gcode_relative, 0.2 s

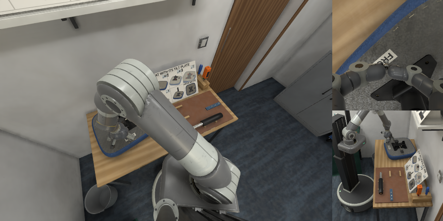R 281 464 126, 7 -1 -100, 10 100 0, 3, tips 0 -15 158, 30 100 174, 0 10 160, -30 100 174. Base. Head 5 57. Camera 9 163 932, 54 5 -84, 9 -100 0

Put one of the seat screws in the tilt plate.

G91 G1 X0.5 Y23.3 Z0.3 A0.3 B-0.3 C-8.2 S0.0
